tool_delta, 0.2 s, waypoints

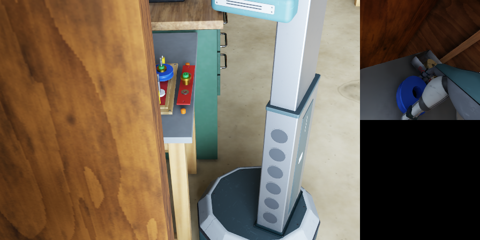R -291 960 1253, 0 100 0, -98 0 -19, 94, tips 15 -8 124, 24 99 125, 6 103 125. Base. Camera 1847, -4 63 77, 100 6 0

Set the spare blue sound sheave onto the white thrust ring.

R499500500500500500492t500503500i500495500m500496500 B500500500
